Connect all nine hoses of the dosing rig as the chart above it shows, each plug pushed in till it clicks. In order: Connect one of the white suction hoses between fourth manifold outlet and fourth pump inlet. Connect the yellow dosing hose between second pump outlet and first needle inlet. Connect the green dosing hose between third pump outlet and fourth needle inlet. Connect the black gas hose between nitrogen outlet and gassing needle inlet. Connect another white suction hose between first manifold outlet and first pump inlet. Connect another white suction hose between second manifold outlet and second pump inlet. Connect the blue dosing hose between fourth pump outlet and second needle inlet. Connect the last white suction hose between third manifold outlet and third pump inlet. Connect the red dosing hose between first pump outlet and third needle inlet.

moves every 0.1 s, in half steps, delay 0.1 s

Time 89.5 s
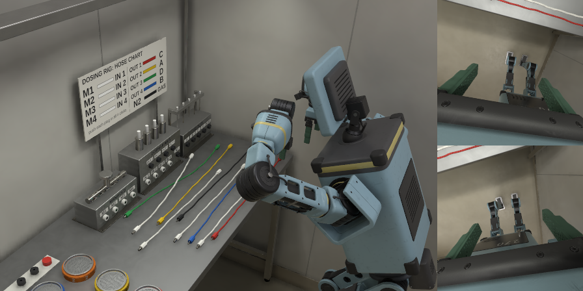C531 R602731656500600500548500588110e614712723 L560731600500600500548500588110e537698529

hold
B500501499
B502504497
B503509495
B505514492
B507518489
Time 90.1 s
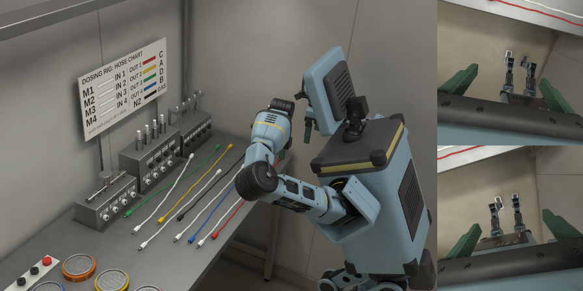C531 R602731655500600500548500588110e613712722 L559731599500600499548501588110e535698529

B508522487
B509526485
B510529482
B512531481
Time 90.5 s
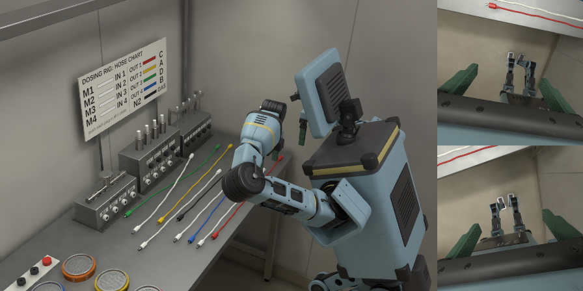C531 R595731650500600500552500585110e610712715 L550731596500600499552501585110e521698527

B513533480
B513535479
B513536477
B514537477
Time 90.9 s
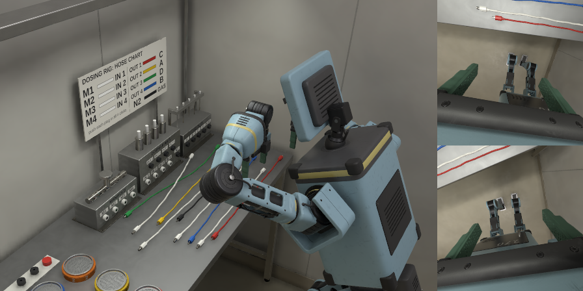C531 R587731644500600500557500582110e606712709 L539731593500600500557501582110e509698525

B514537477
B514537478
B513536478
B513534479
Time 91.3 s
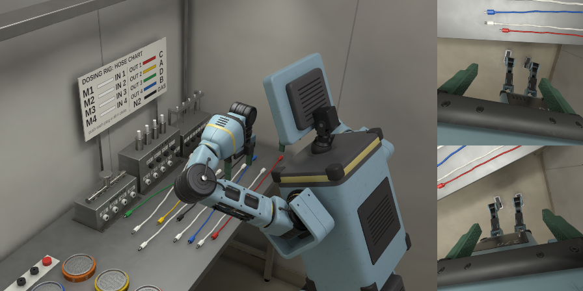C531 R577731637500600500562500578110e600712701 L525731589500600500562500578110e491698524

B512532480
B511529482
B510527484
B509523486
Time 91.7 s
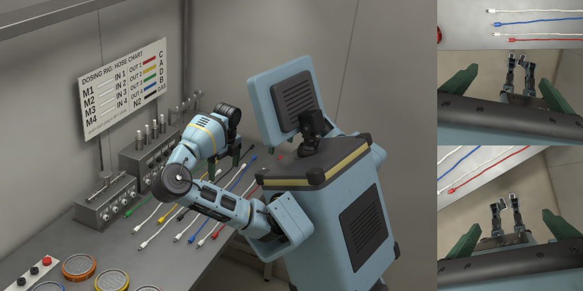C531 R568731632500600500567500574110e595712694 L513731587500600500567500574110e475698524

B507519488
B505515490
B504512493
B503507496
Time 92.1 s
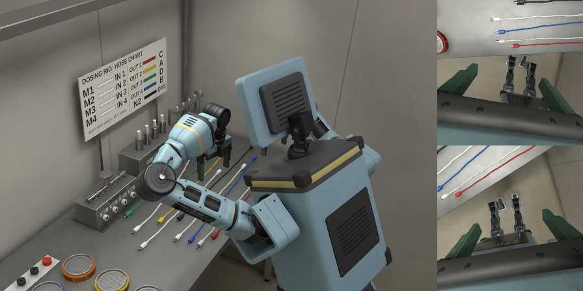C531 R562731629501600500570500572110e592712690 L506731586500600500570500572110e465698525

hold
hold
hold
hold
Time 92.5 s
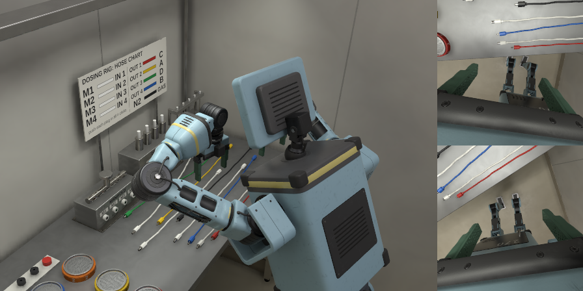C531 R561731628501600500570500571110e591712689 L504731586500600500570500571110e463698525

hold
hold
hold
hold
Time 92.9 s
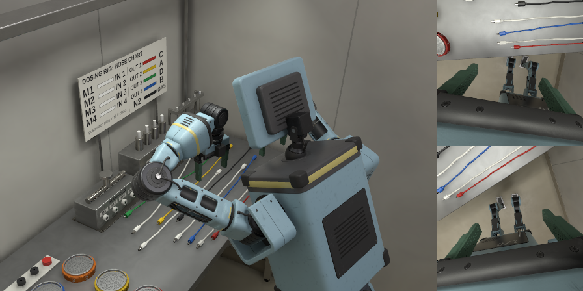C531 R561731628500600500570500571110e591712689 L504731586500600500570500571110e463698525

R500494500 L500494500e495504507
R502480498e505478497 L502478498e491504516
R502462498502500502500e509460494 L502462498502500502500e491494518
R502450498e513448491 L502450498e495482517
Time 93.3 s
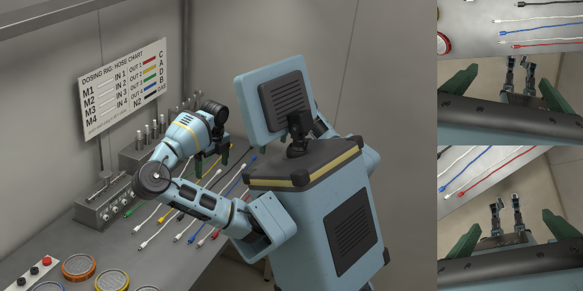C531 R561726628500600501570500571110e592708688 L505726586499600500570500571110e462698528

R502442498e514444489 L502442498500500502500e501472514
R502442500500500500500e516448489 L502442500e504468511
R502452500e518452490 L502452500500500500500e507468505
R500460500e520458490 L500460500e508472500
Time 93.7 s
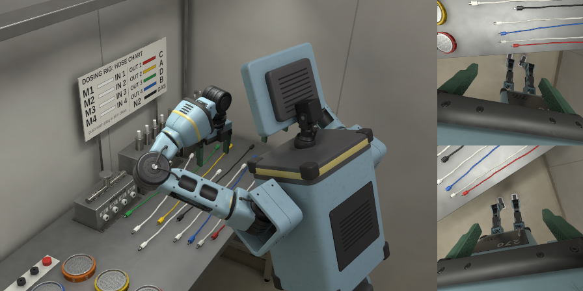C531 R562714628499600501570499571110e595695686 L505714585498600501570500571110e463691530

R498468502e523464491 L498468502e508478500
R495482505498500498500e523476493 L495484505498500498500e506490501
R495502505 L495502505495500497500e501506506
L496506503e497512505
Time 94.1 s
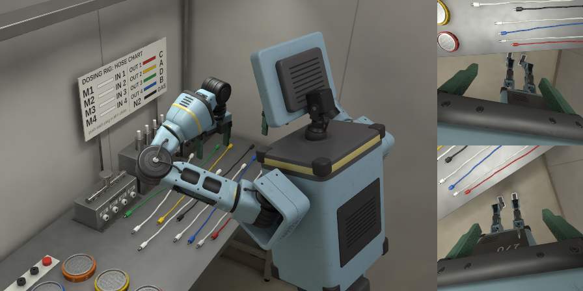C531 R561710628500600500570500571110e600690684 L505710586500600500570501571110e464688530

hold
hold
hold
hold
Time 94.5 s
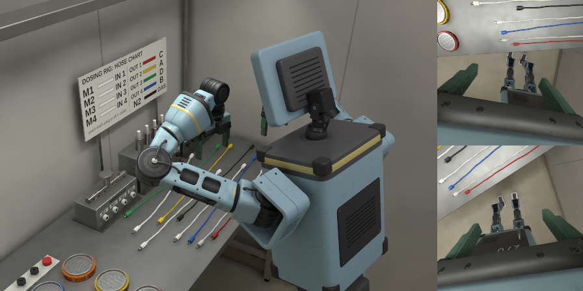C531 R561710628500600500570500571110e599691685 L504710586500600499570501571110e464689531

L500500502502500500500
L499500506504502501500
L498502511506504501500
L497502515506506501500e499498496
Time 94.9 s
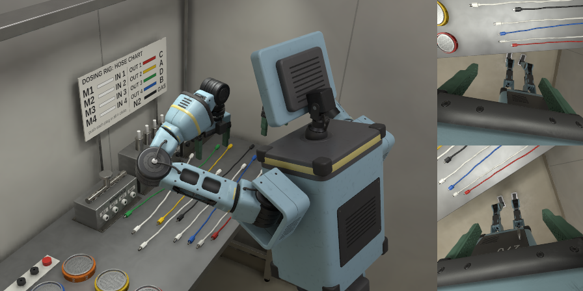C531 R561710628500600500570500571110e599691685 L504710587499600501571499570110e464690531

L496504519511508502500e501496494
L495504524513510504500e500496492
L493502528515512503500e499502494
L491504535517514505500e499502494
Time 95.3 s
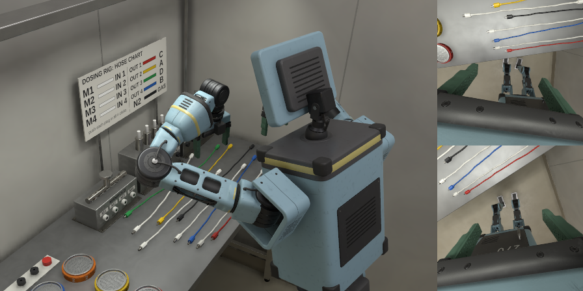C531 R561710628500600500570500571110e599691685 L503711592498599511576494564110e464689530

L487504539522518506500e498504492
L486502544524520509500e498502490
L485498546525522511500e498502490
L481494549527524515500e500500490
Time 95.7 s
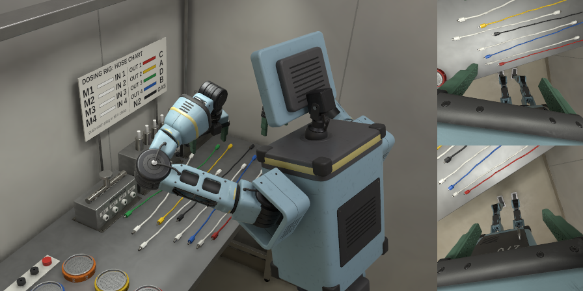C531 R561710628500600500570500571110e599691685 L500712600495597525584490553110e463690528

L478492553528526519500e499498486
L476492554529528523500e500500488
L474484554532532528500e499502486
L475478556533534532500e499502486
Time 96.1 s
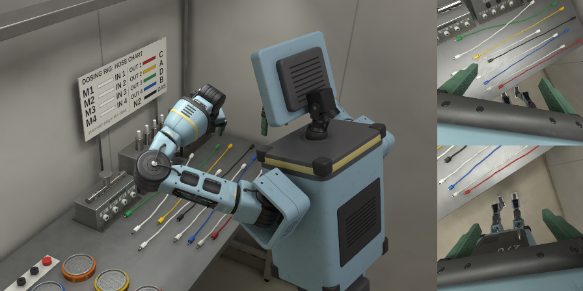C531 R561710628500600500570500571110e599691685 L495710612489588547595495532110e463690526

L474474554532536536500e499502484
L474466554533538544500e499504484
L476464552532538549500e499504486
L479458549531540555500e499504484
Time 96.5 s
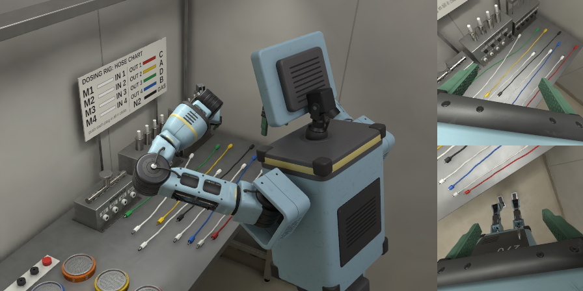C531 R561710628500600500570500571110e599691685 L489703625481566573597525503110e463691522

L484454542531540561500e498506482
L489452537530540567500e498508482
L496450531529540572500e500504482
L503450526528540578500e500504482
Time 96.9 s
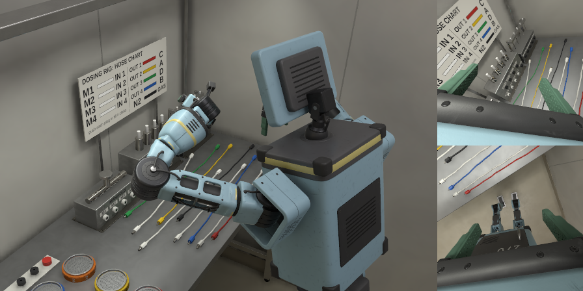C531 R561710628500600500570500571110e599690685 L487694633480542589576564487110e463691519

L512448520527538584500e500502482
L521454514527536586500e498508482
L529456504528534590500e500506480
L538468498527534595500
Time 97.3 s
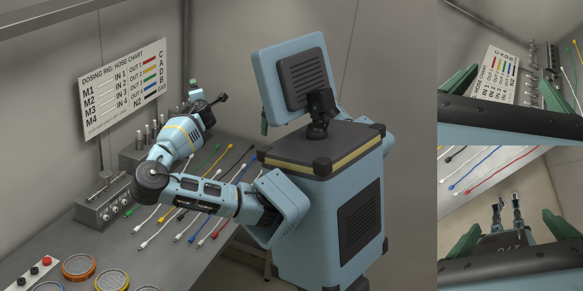C531 R561710628500600500570500571110e599691685 L490684637490512599518598490110e463692515

L547474493526534599500
L556484485528532600500
L569498478531534602500
L580514474531538602500
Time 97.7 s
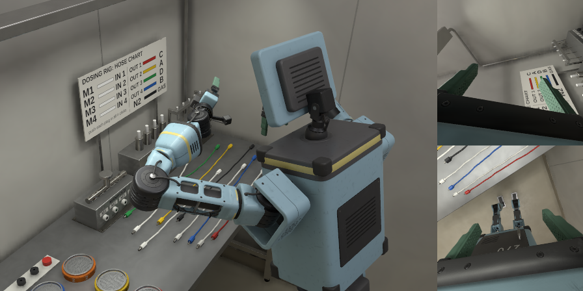C531 R561710628500600500570500571110e599691685 L501679635514493599446583513110e463694511

L592528469529544594500
L597548464524550581500
L598566462513554567500
L596580458503556555500e496502523
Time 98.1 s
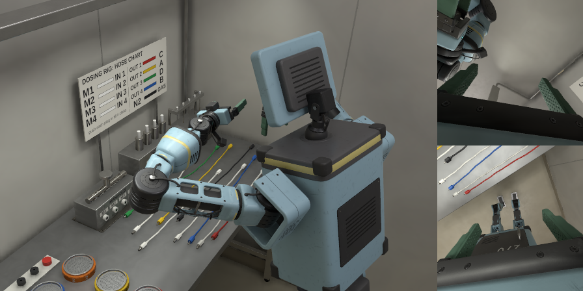C531 R561710628500600500570500571110e599691685 L524689627556499583420524555110e463694511

L587592454493554548500e496506531
L569606449483552546500e496502531
L551612447479548547500e498496533
L530616445477544549500e498498533
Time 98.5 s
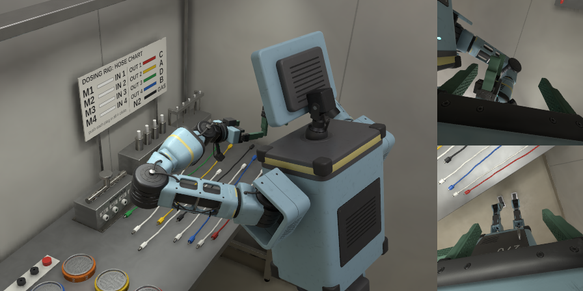C531 R561710628500600500570500571110e599691685 L540711616578530554442505581110e462695517

L509614445475540550500e498500533
L491614447474534552500e500498533
L474608450474530554500e503494534
L458600453474526554500e502498532
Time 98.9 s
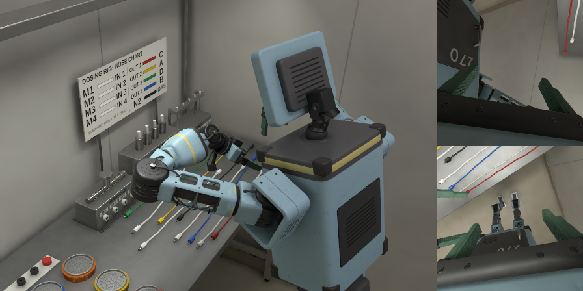C531 R561710628500600500570500571110e599690684 L539736604570567524464504593110e462695524

L447590458476520554500e502502530
L436576464478518555500e502500528
L431568471480514553500e502502528
L426554478482510553500e504500528
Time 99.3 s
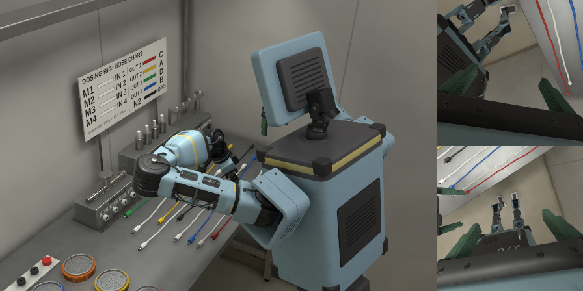C531 R561710628500600500570500571110e599691685 L525754596540592503475508596110e462696530

L425542480484508552500e503498526
L426532486487506549500e503500524
L427522490489504547500e503502524
L431512493491502545500e504500522
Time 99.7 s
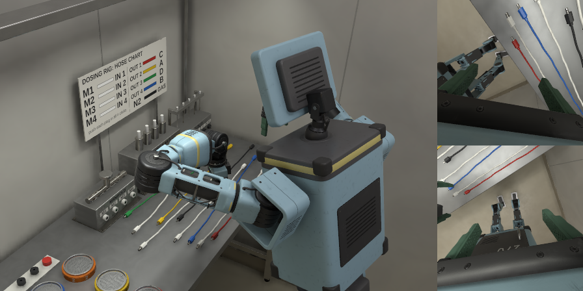C531 R561710628500600500570500571110e599691685 L511761593508599493476509597110e462696534

L436508496492500540500e504500520
L443500499495498538500e504500518
L449498498497498535500e501504514
L453494499498498531500e503502514
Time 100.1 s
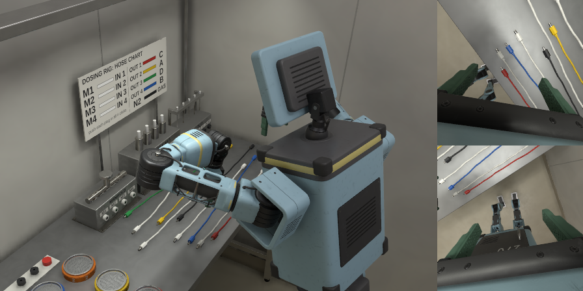C531 R561710628500600500570500571110e599691685 L497762592478597487473506596110e463696538

L460492502497498527500e503500514
L468492502498498523500e502502512
L474490501498500521500e502500510
L478492500499500516500e501502506
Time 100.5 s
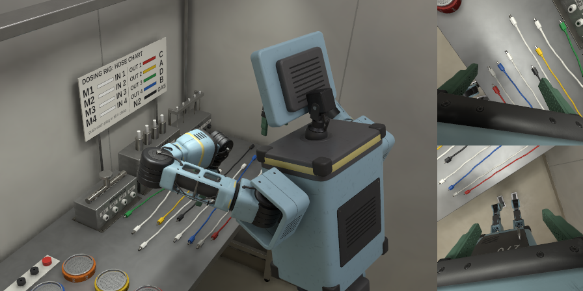C531 R561710628500600500570500571110e599691685 L488760593458590486471502596110e464696541

L484494501500498512500
L490496500500498508500
L494498501499500506500
hold
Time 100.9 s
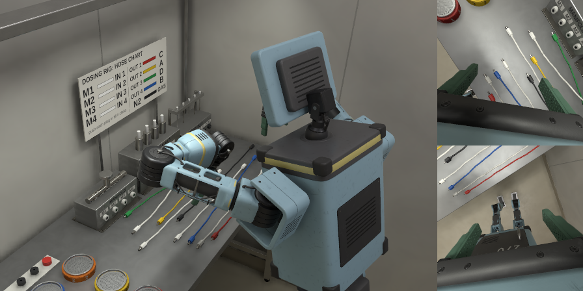C531 R561710628500600500570500571110e599691685 L486759593452587485470500596110e464696542

hold
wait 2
R500500498498502500500
R499500494494504501500
R498502488492504502500
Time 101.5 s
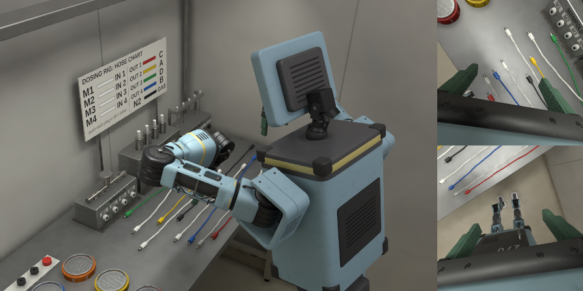C531 R561710628500600499571501570110e599691685 L486759593452586485471500596110e464696543

R499502484490506500500
R498500480486510501500e507502503
R495500476482512502500e511500504
R496500472480514502500e511502506
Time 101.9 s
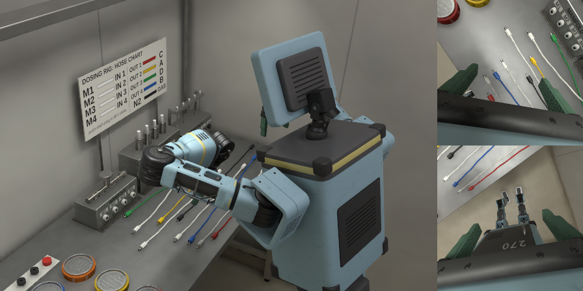C531 R560710624499600490575507566110e601691685 L486759593452586485471500596110e464696543

R496498468476516501500e509508506
R495494462474518501500e509506506
R494490458469520500500e511506506
R494488458467524498500e514510507
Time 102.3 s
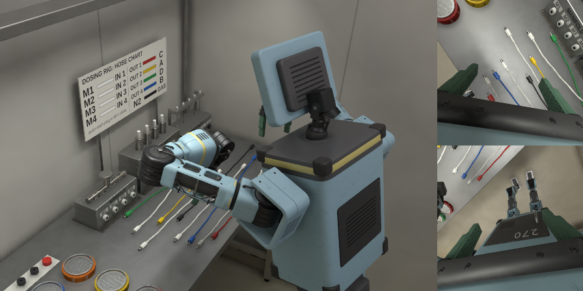C531 R560709618496597475582517555110e602692686 L486759593452586485471500596110e464696543

R491480457465526497500e516508507 L500498500
R491476455460526496500e516510509
R489470453456528495500e518510509
R487462456453530491500e518512509
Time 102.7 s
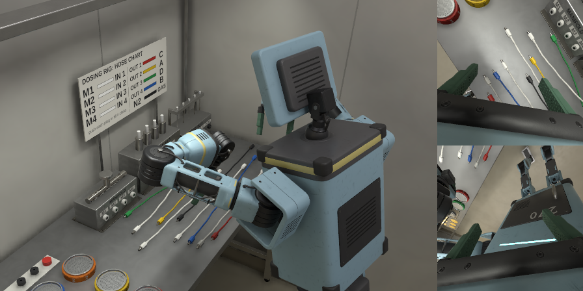C531 R558706608492587451591527533110e605694688 L486759593452586485471500596110e464696543

R487454458453532489500e520510508
R486452460450532485500e522512510
R487444466445532480500e524512509
R490440471441534471500e526514509
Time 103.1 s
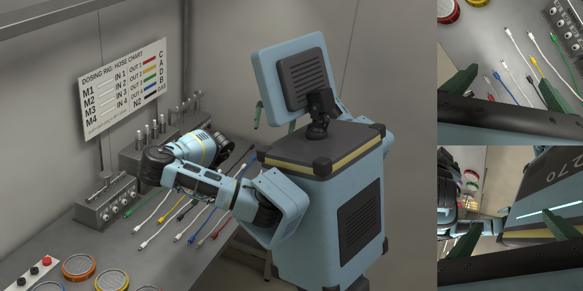C531 R555696598484566427597524500110e609696690 L486759593452586485471500596110e464696543

R491440477440534463500e531514510
R491436484436534456500e533512510
R487434495431534451500e535516509
R481434508428534447500e536516509
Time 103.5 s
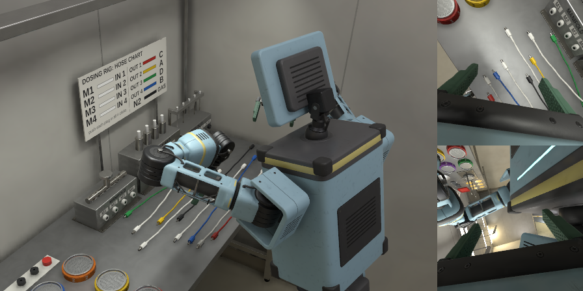C531 R553681593474529408593483468110e617699692 L486759593452586485471500596110e464696543

R474434522428532445500e538514509
R466440535425530444500e538514507
R463444548423530442500e540514506
R458454564419530443500e540516504
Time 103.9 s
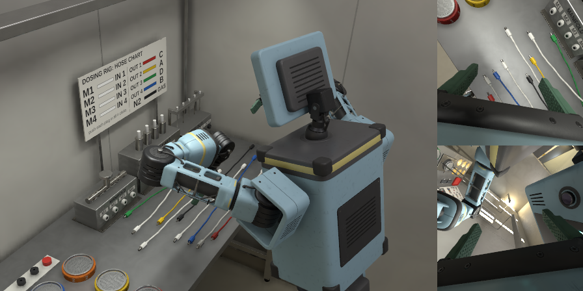C531 R546667598456493410566430473110e626702694 L486759593452586485471500596110e464696543

R455466578417528443500e540516504
R455478589417528443500
R455494599416528445500
R458508608414530450500
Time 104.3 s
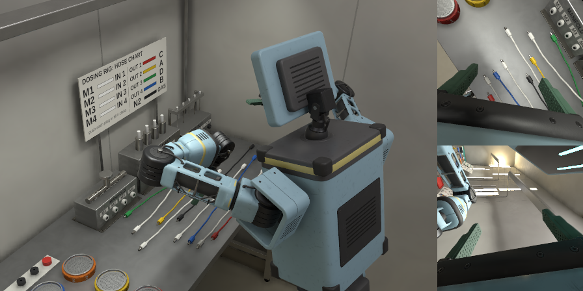C531 R538661613433471431530405511110e632704694 L486759593452586485471500596110e464696543

R464526613415530452500e538512498
R467540619416532456500e534506497
R466552627417536462500e526508499
R458568637419540463500e506514501
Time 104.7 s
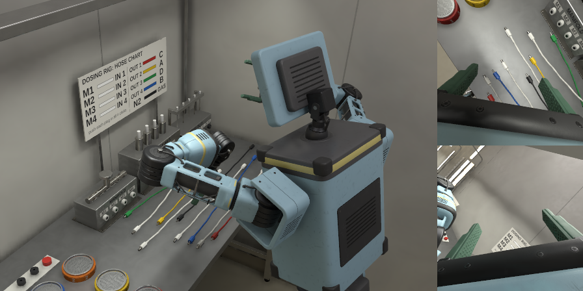C531 R528668641408470476504429570110e642708694 L486759593452586485471500596110e464696543

R455576640426544466500e490516502
R458590639430546467500e480518502
R471602630437546470500 L500500500
R485614617439546469500
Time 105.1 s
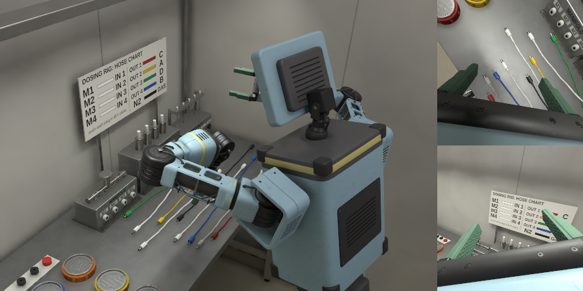C531 R519685671402494518519474595110e639712694 L486759593452586485471500596110e464696543

R500616604443546469500
R511618587447546470500
R521618573453544471500
R528612560458542472500
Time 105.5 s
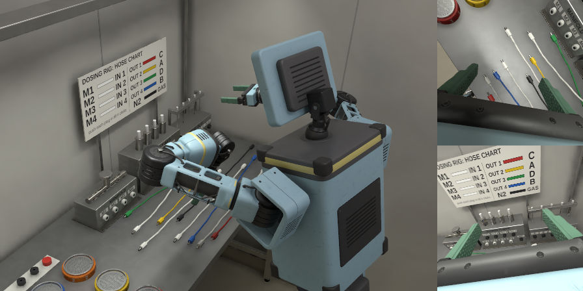C531 R519708691413525543545502589110e636715694 L486759593452586485471500596110e464696543

R536606546460540471500
R542600536464538473500
R544590528468536474500
R544580518473534475500
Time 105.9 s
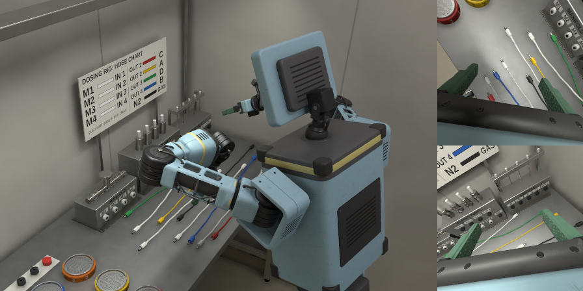C531 R528734702440559554574514566110e632720694 L486759593452586485471500596110e464696543

R545572511477530476500
R542562508479526478500
R540554504482524479500
R535544501484522481500
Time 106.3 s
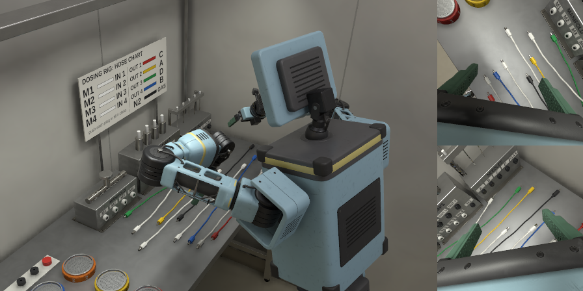C531 R536748705462576553587511548110e630722694 L486759593452586485471500596110e464696543

R532536498489518484500
R528528498491514487500
R522522498492512489500
R516516499494510491500
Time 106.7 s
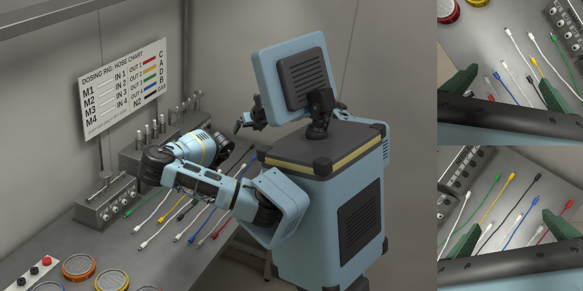C531 R543756705479584550594503535110e629724694 L486759593452586485471500596110e464696543

R510510498497506495500
R504504499
hold
hold
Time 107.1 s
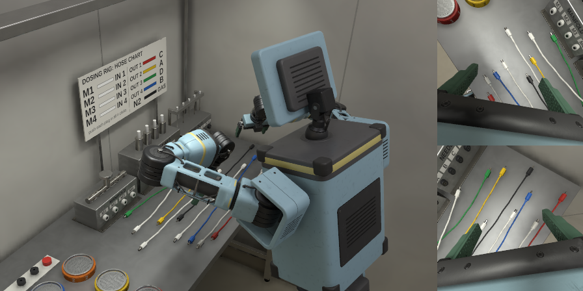C531 R546758704485586548595500530110e628725693 L486759593452586485471500596110e464696543

B503501500
B514505500
B528511499
B540517499
B549520499
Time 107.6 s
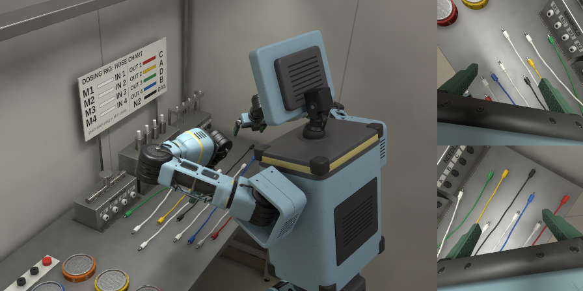C531 R542758706484586548595501530110e623725696 L482758595451586486471500596110e459696545

R494502501 B553521499
B551521499
B544518499
B534513499
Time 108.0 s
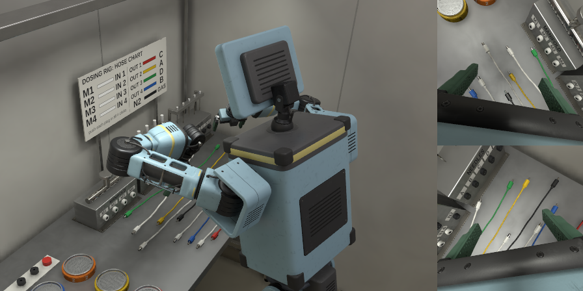C531 R518759716485586548596500530110e601725705 L458759605452586485471500596110e437696555

B521508499
hold
hold
hold
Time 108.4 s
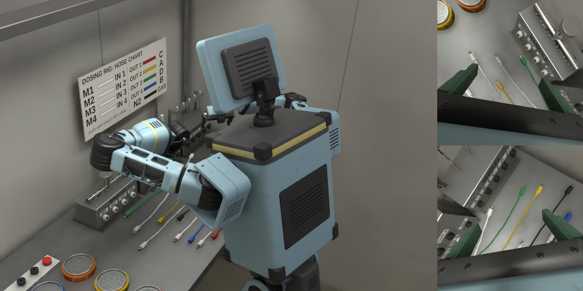C531 R508759721485587548596500529110e591725709 L448759610452587485471500596110e427696559

hold
hold
hold
hold
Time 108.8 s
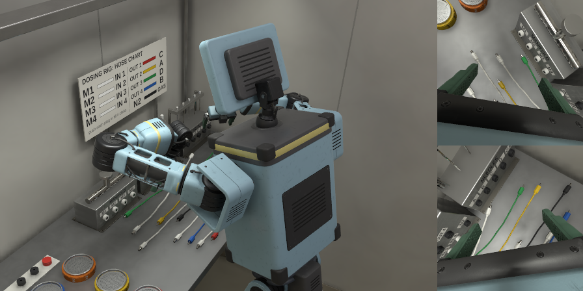C531 R509758721485586548596500529110e592725709 L449759609452586485471500596110e427696559

hold
R502512489500508500460 L500512488498492498460e502492500
R500526478500518500460 L497526474498484498460e501488494
R501540465500526500460 L495538462497476496460e502484491
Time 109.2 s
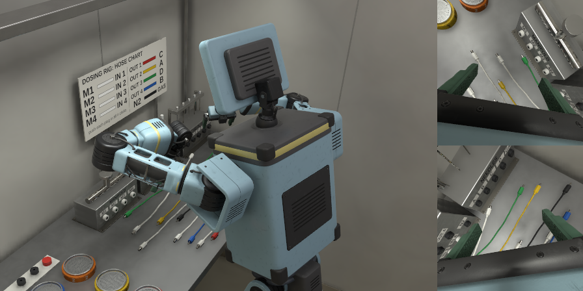C531 R510759720486586548596500527103e591725709 L449760608453587484469501595109e427695559

R504546456500532500460 L495546452495470497460e498496488
R503550455500534500460e462516493 L496550448495466497460e493518483
R503550455500536500467e460500496 L496552450495466495461e487530478
R503548455500536500500e458492494 L494550450495466495500
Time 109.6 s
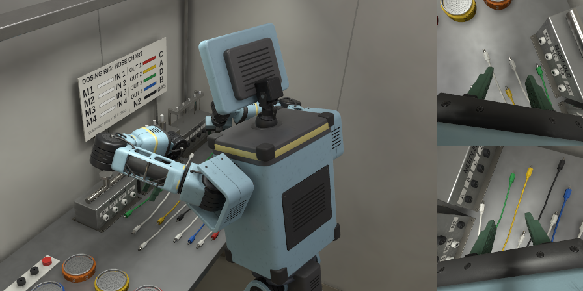C531 R510770710499586550600500501038e582730707 L448771597460587470447505585044e426697555

R505550452500536500500e458494492 L496550448493466495500
R503550455500536500500e457494490 L496550450495466495500
R504554456500536500500e457496490 L496554452495468495500
R504560460498536502500e459498490 L495558454495468495500
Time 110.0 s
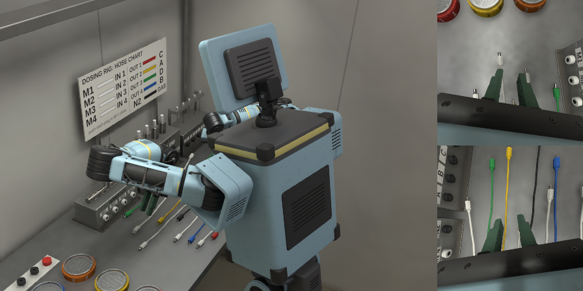C531 R511781700513586549597500474027e572728705 L447782586473587458427511568027e424704549

R506566470498534500500e465504491 L494562458493468493500e492550469
R508560490500526500500e480512490 L494558471495474493500e495548476
R507550505500518500500e495520493 L495548483495484493500
R505530507e501514496 L496528493497492496500
